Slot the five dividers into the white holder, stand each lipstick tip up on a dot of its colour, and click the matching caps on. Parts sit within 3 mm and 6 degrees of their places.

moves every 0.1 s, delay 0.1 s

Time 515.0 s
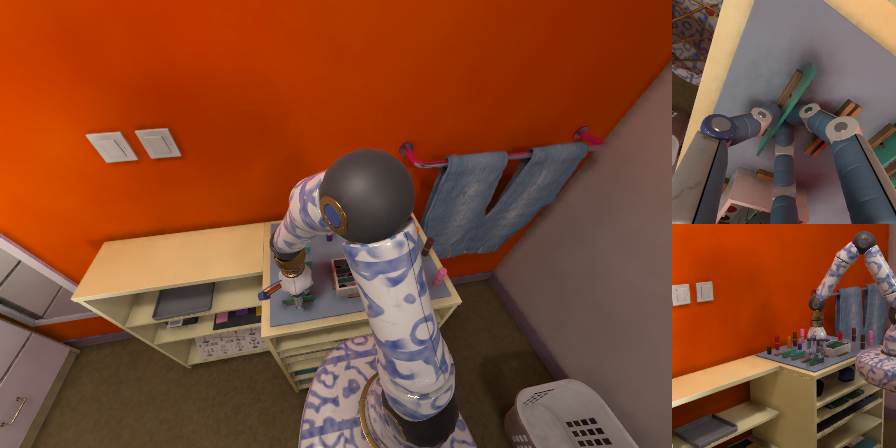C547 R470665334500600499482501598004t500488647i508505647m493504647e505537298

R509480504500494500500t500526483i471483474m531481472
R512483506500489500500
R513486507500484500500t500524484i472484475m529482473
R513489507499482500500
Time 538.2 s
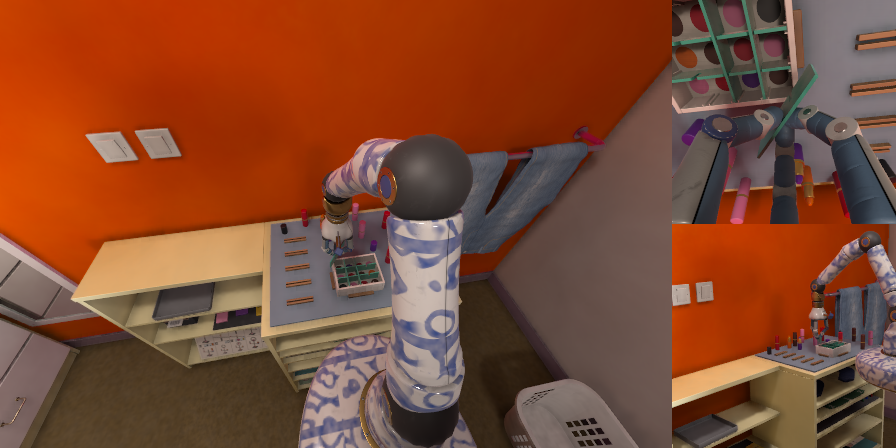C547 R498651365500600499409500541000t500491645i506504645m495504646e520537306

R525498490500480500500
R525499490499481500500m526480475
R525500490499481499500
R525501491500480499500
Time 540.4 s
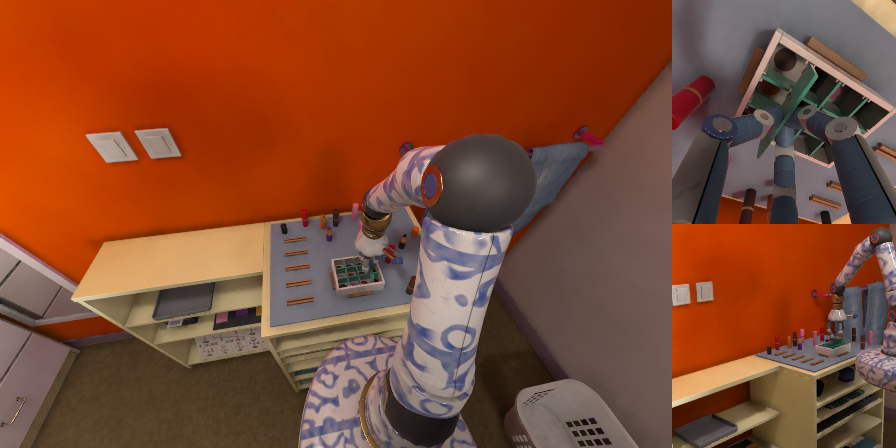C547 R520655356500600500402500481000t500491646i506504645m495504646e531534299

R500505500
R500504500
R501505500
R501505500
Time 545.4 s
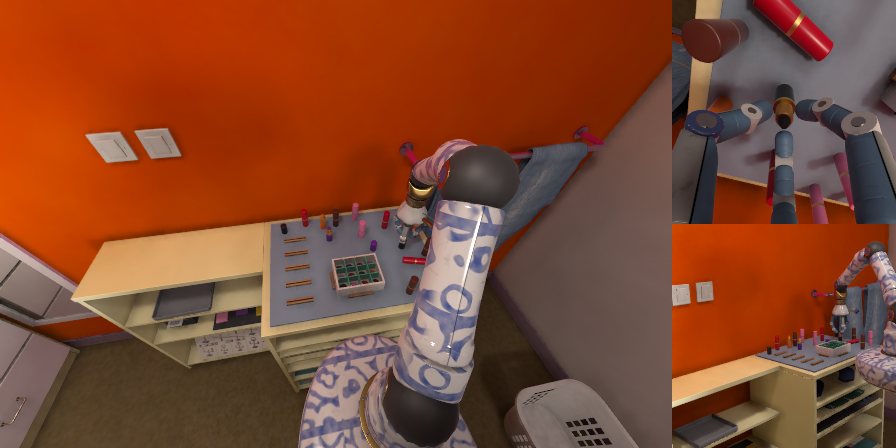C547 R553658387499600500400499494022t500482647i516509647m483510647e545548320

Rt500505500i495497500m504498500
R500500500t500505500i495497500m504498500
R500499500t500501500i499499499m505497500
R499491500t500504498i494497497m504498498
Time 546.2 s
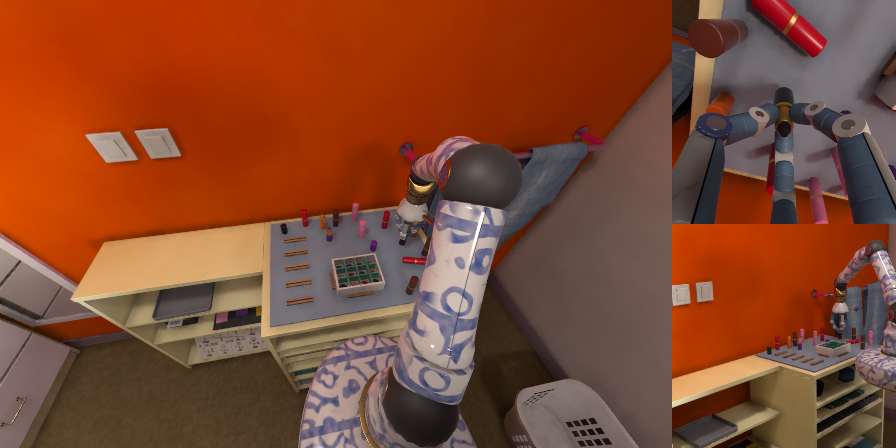C547 R552651386499600500400499497012t500487646i512507647m487508646e543545317

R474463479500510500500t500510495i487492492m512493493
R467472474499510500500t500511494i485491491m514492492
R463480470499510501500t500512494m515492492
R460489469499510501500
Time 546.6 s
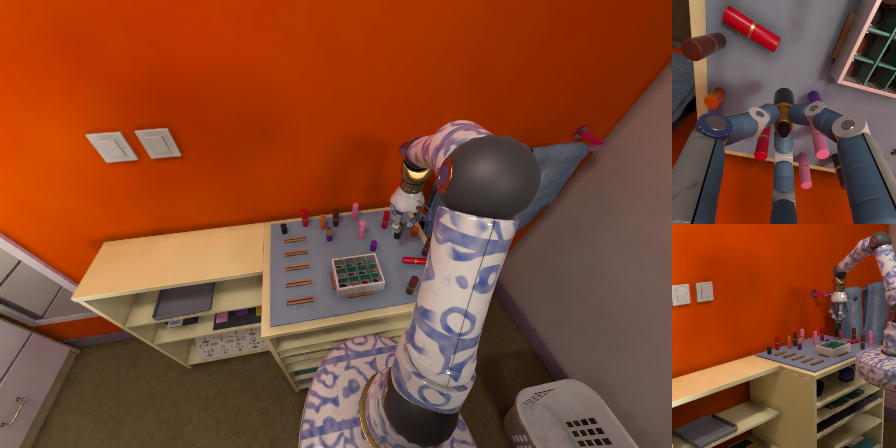C547 R543636378500600500401500510012t500487646i511507647m487507646e537537305

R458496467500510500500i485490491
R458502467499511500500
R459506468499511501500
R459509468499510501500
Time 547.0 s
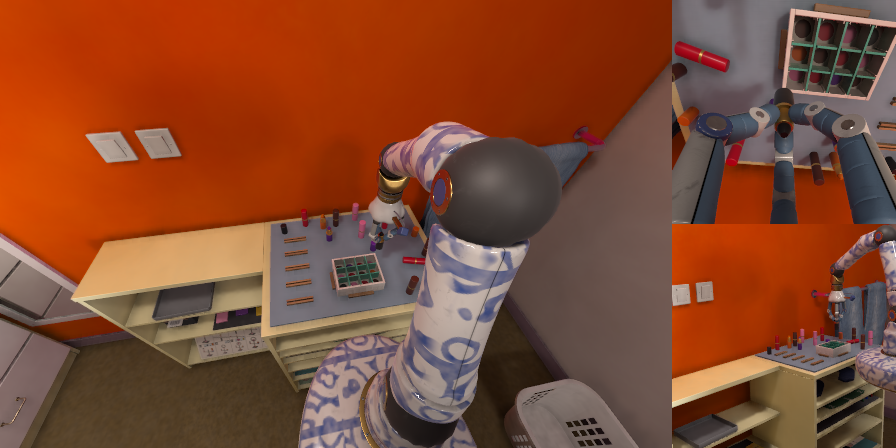C546 R524633363500600500404500527011t500487646i511507647m487507646e529531290

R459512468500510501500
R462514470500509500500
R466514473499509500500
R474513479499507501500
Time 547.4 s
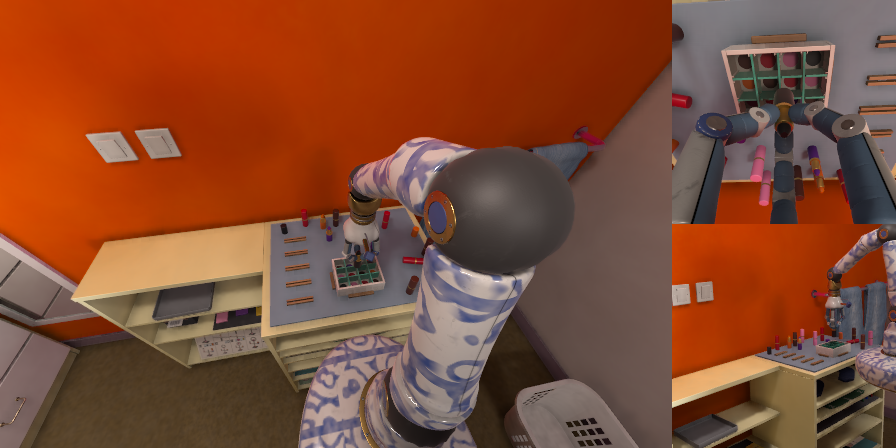C546 R509638351500600500408500539011t500487646i511507647m487507646e527529285

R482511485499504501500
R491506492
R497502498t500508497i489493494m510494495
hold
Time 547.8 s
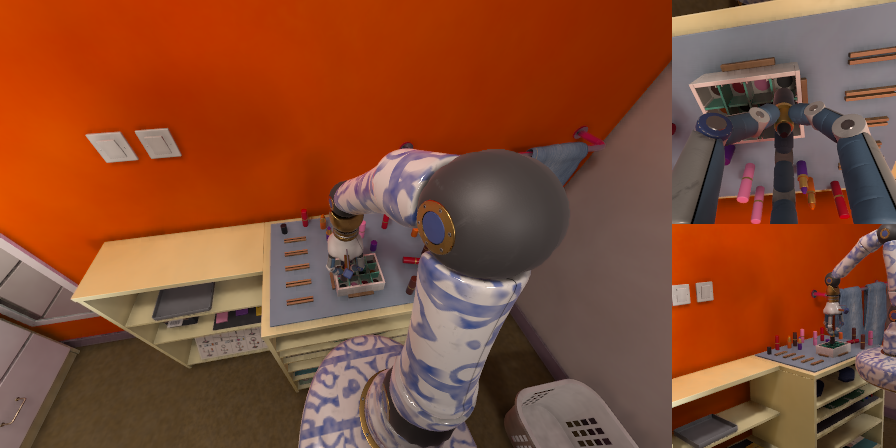C547 R501642344500600499411500545011t500487646i511507647m487507646e525529284

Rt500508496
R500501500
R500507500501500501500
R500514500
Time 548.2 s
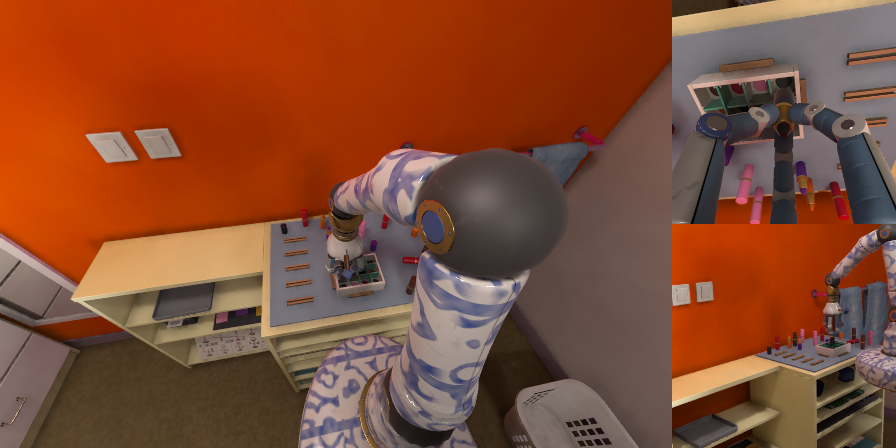C547 R501642344500600499411500545012t500487647i511507647m487507646e525529285

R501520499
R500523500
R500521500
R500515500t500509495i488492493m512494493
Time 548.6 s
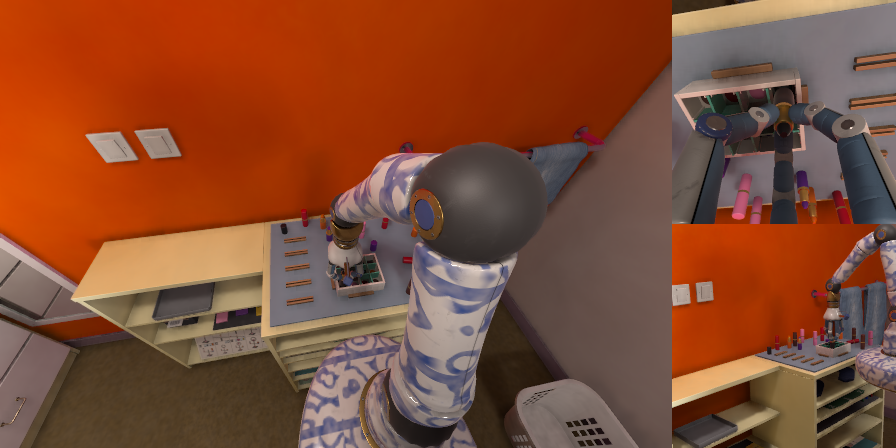C547 R501650344499600499411499545012t500487646i511507647m487507646e524530290

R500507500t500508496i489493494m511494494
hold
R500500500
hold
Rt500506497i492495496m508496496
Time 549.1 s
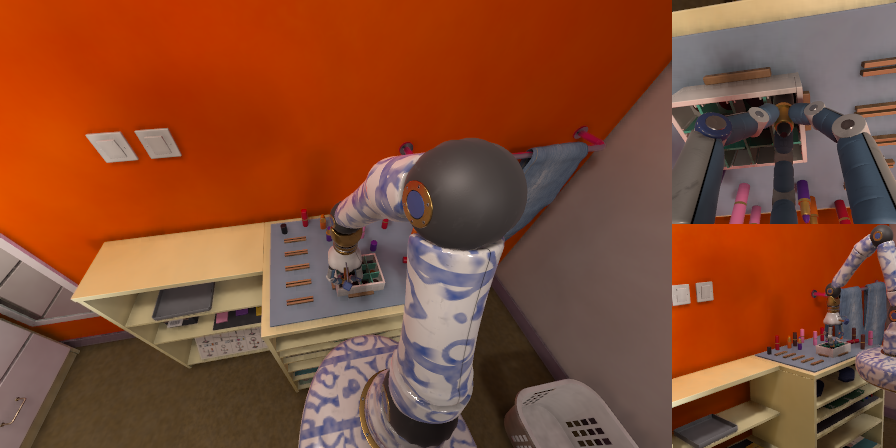C547 R501654344499600500411499545012t500486646i512507647m487507646e524531293

R501500500t500502499i497498499m503499499
R501501500t500499500i501500500m499500500
Rt500499500i501501500m499501500
R500501500t500498500i501501500m499501500
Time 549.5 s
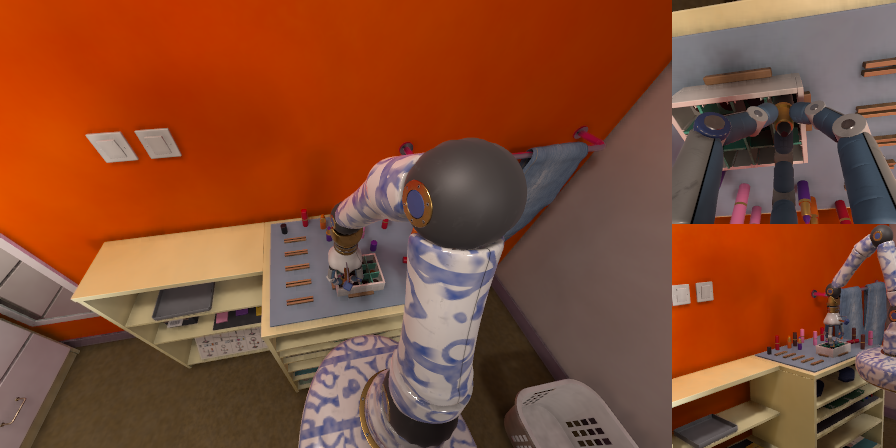C547 R501655344499600500411499545015t500485647i513507647m486508647e524531293

Rt500498500i502501500m498501500
R500499500500501500500t500495500i506503500m495503500
R500491501t500490500i510506499m491505500
R499482505m494504500
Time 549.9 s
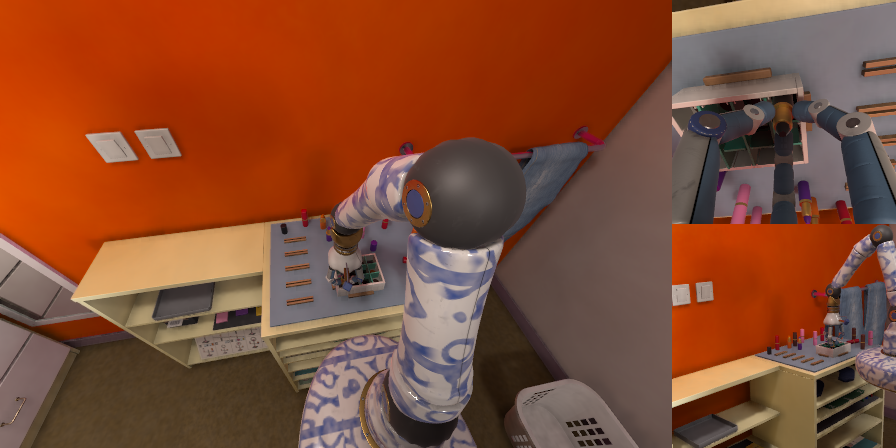C547 R501654344499600500411499546023t500481647i516509647m482510647e524532293

R495479518500501500500i505503500m496502500
R491480533500503500500
R488486544500505500500
R487493548500506500500
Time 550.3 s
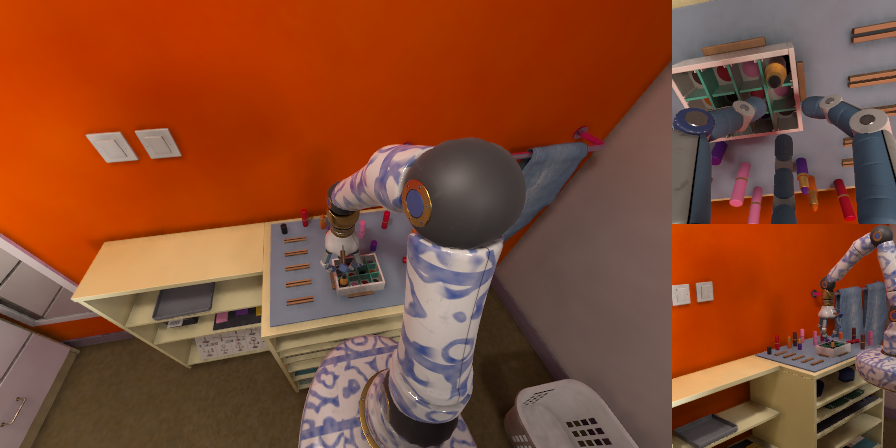C547 R499646353499600500412499548037t500474647i523513647m477513647e524532293

R486497551500506500500
R486499552500506500500
R486501551501506500500
R486502551501506500500
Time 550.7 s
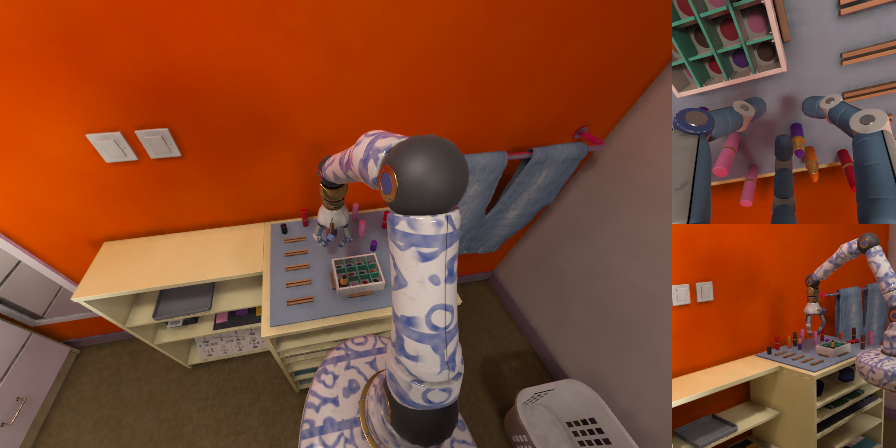C547 R492645377499600499418500557037t500474647i523513647m477513647e520541312

R486502551501506500500
R486502551501506500500
R487503549501506500500
R488504545501505500500
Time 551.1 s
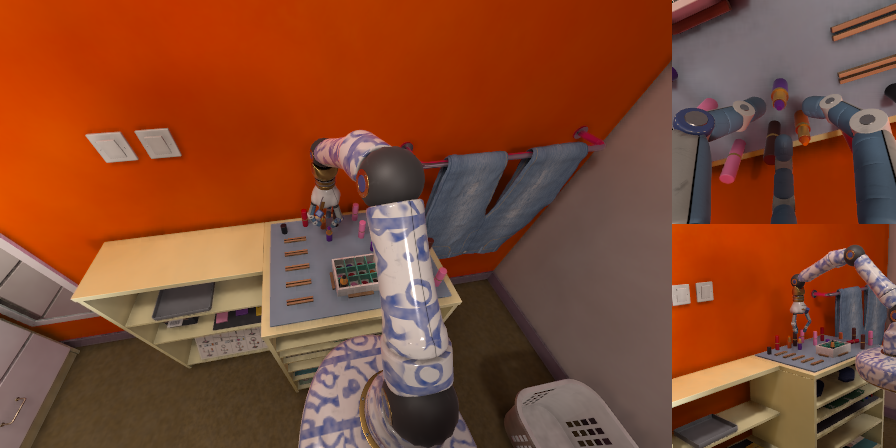C547 R487646396499600498422501563037t500474647i523513647m477513647e516551324

R490505535501504500500
R492505525501503500500
R496503513
hold
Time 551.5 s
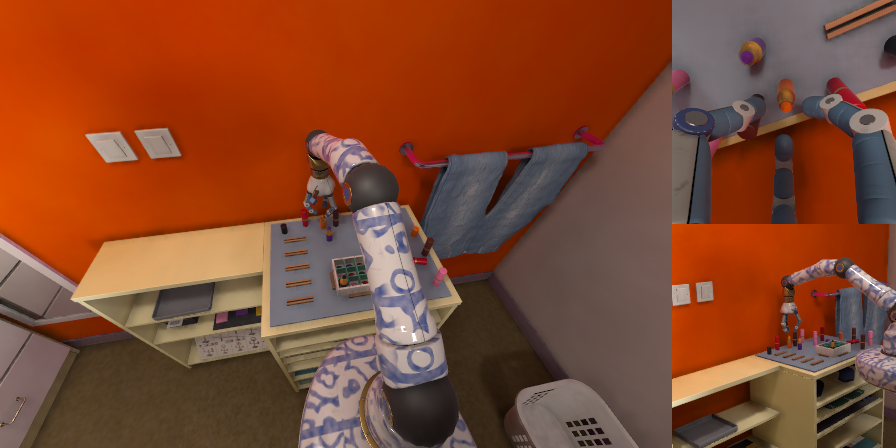C547 R483648409500600498426501567037t500474647i523513647m477513647e512565335

hold
hold
R500507500t500503500i497498500m503499500
R500515500t500505500i495497500m504498500
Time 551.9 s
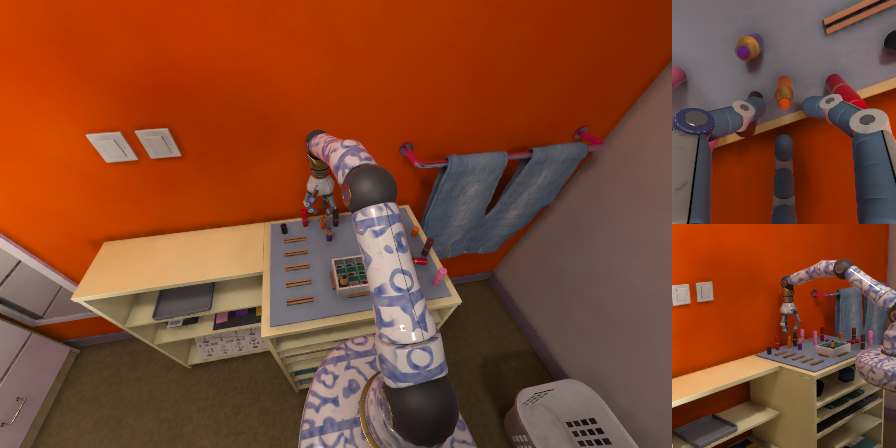C547 R483648409499600499426500567037t500474647i523513647m477513647e511566336

R500520500t500505500i495497500m504498500
R500519500t500505500i495497500m504497500
R500516500t500505500i495497500m504498500
R500512500t500505500i495497500m504498500
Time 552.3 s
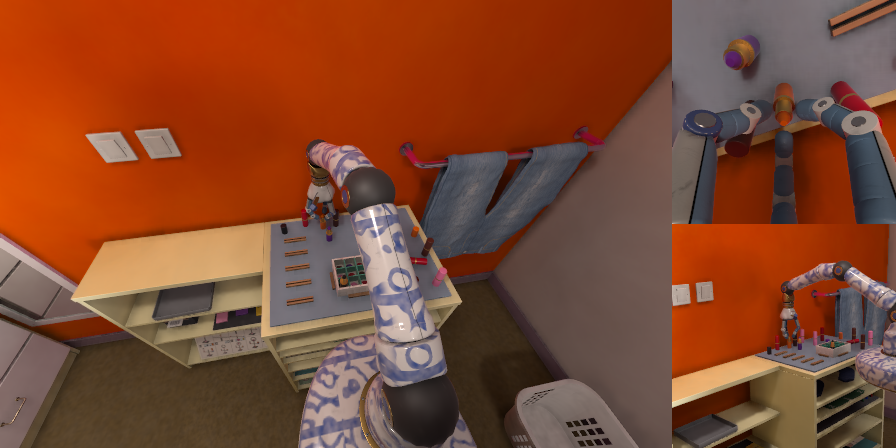C547 R483657409499600499426500567023t500481647i517509647m482510647e511569337

R500506500t500505500i495497500m505498500
Rt500505500i495497500m504497500
Rt500505500i494497499m505497500
R501498500t500502499i496498498m503498498
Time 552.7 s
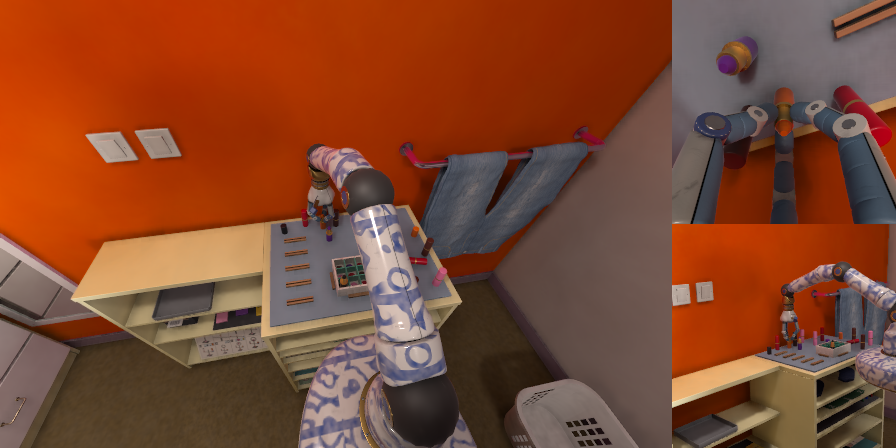C547 R483659409499600499426500567014t500485647i513507648m486508647e511569338

R501490499t500506496i491495494m509495494
R503479497t500510494i486491491m514492491
R508467489500504500500t500512494i485491490m515492491
R515461481500508500500i485492491
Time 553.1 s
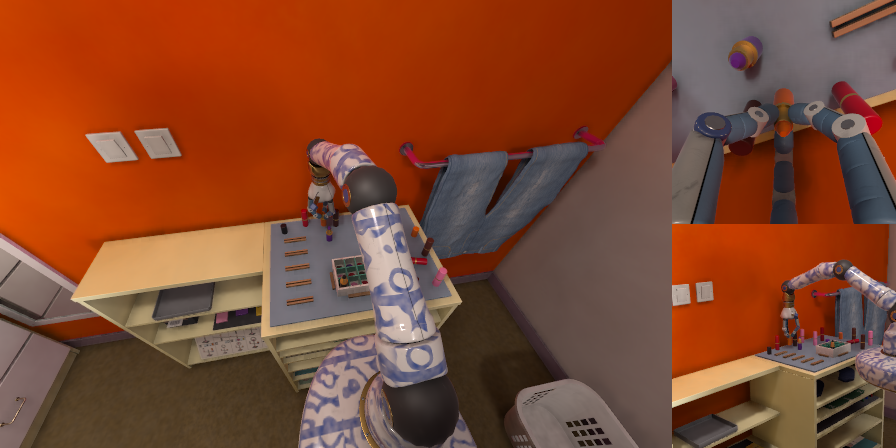C547 R484651407499600499427500569012t500486646i511506646m487507646e512564334

R523463471500511500500
R529471464500512500500
R532479459499512500500
R534486456499511500500
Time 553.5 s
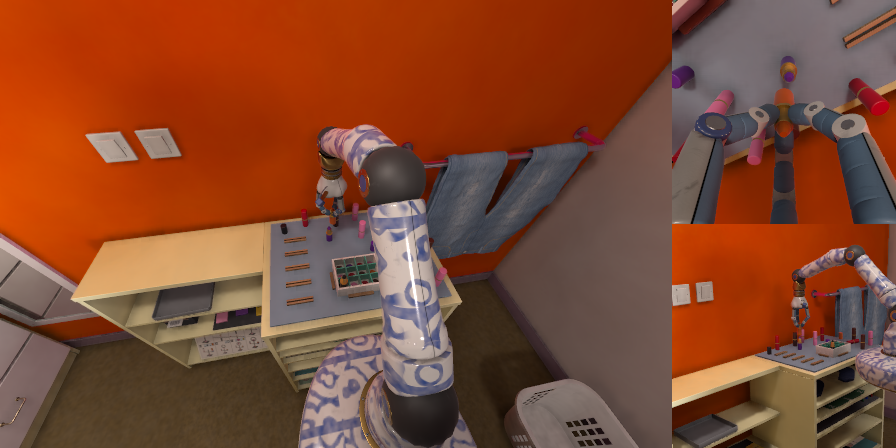C547 R494639396499600500438499578011t500487646i511506646m487508646e517551324

R535492456499511500500
R535497455499512500500
R535501455499512500500
R535505455499512500500
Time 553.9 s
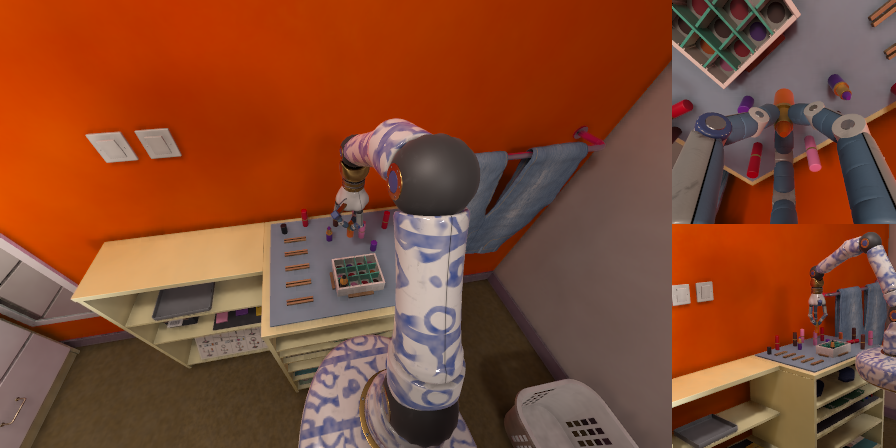C547 R510636375499600500453499588011t500487646i511506646m487508646e525536304

R534508457499512500500
R531511461499511500500
R523513470499508499500
R515512480499505499500
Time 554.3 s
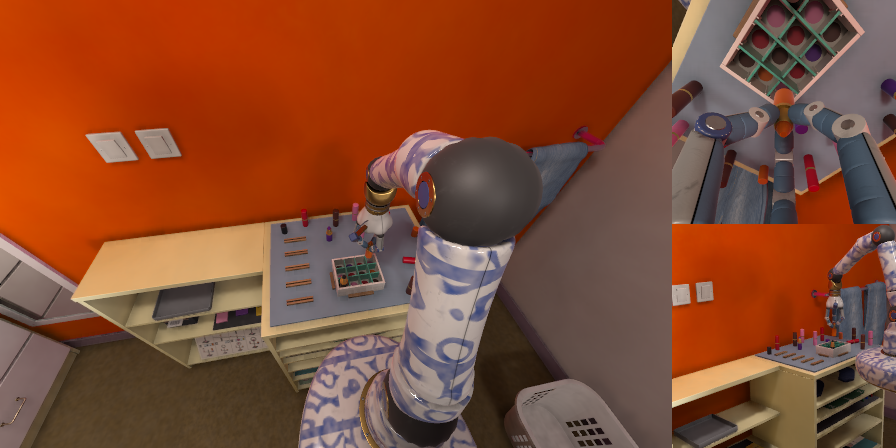C546 R523640360499600500467499595011t500487646i511506646m487508646e528531292

R507508491
hold
hold
hold
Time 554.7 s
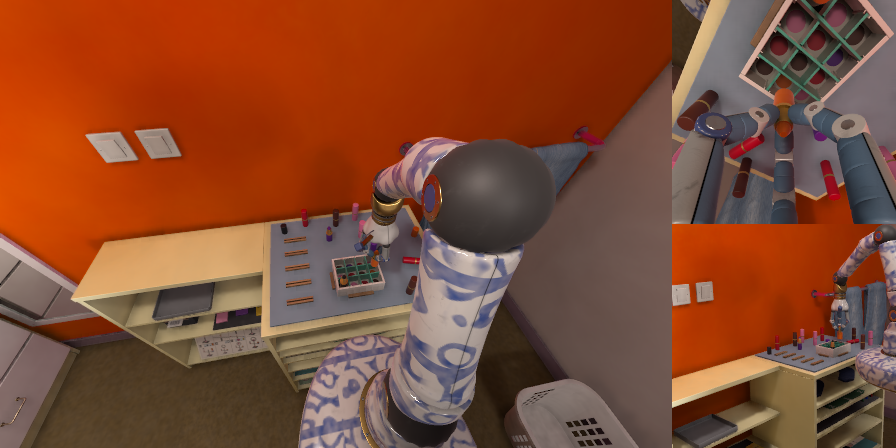C547 R525642357500600500469500595011t500487646i511506646m487508646e528531291

R500506500499500500500
R500514500
R500522500
R500524499
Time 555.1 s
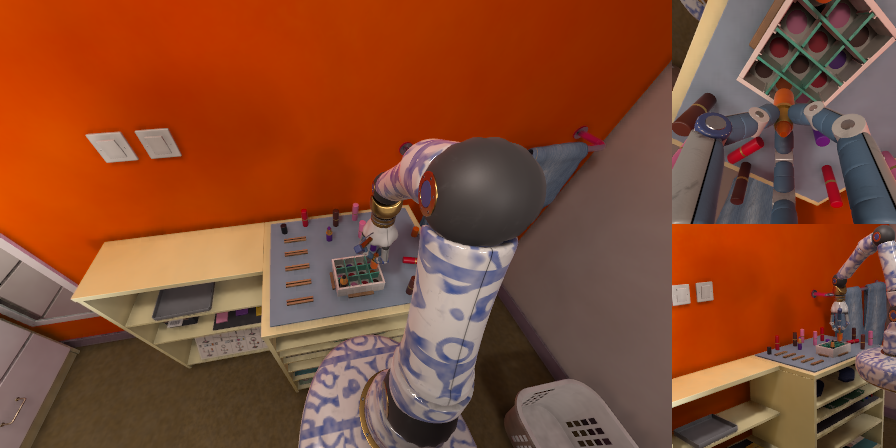C547 R525646357500600499469501595011t500487646i511506646m487508646e528532294

R500520499
R500515500
R500508500
hold
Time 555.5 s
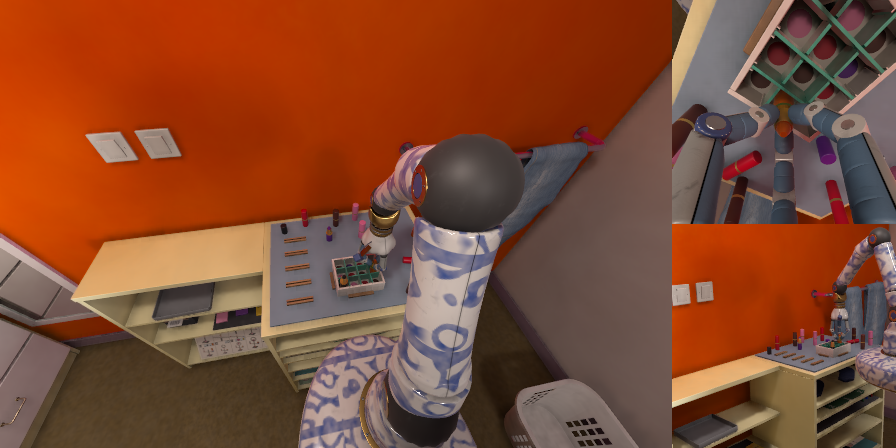C547 R525654357500600498469501595011t500487646i511506646m487508646e528534299

hold
R500500500t500508496i489494494m511494494
R500501500t500503499i496498498m504498498
R500501500t500499500i501500500m499500500
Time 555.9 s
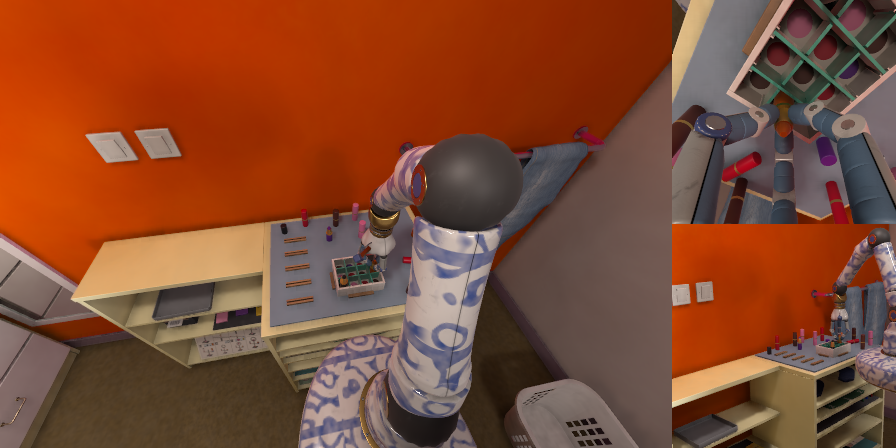C547 R525655357500600499469501595012t500486646i511507647m487508646e528534300

R500501500t500499500i501501500m499501500
Rt500498500i501501500m499501500
R500499500t500498500i502501500m498501500
R499492500t500494500i506503500m495503500
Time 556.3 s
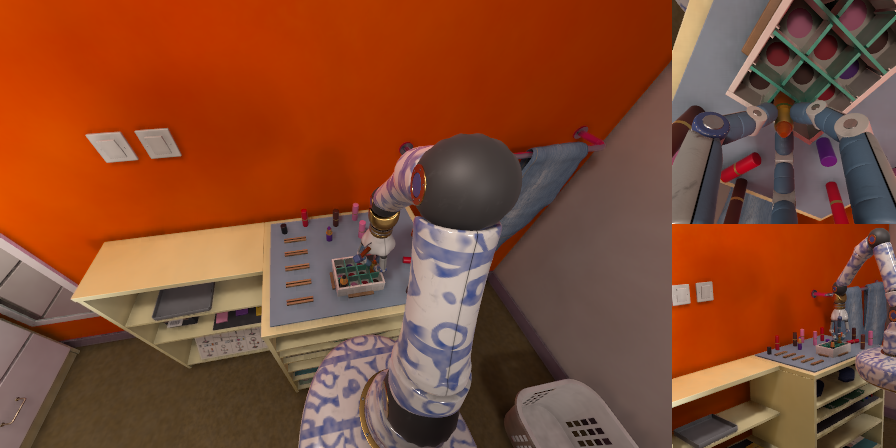C547 R525655357500600499469501595017t500484646i513508647m485509646e528534300

R497483503500501500500t500490500i510505500m491505500
R490477511500504500500i508505500m494504500
R481477521500508500500m496502500
R473483530500512500500t500498500
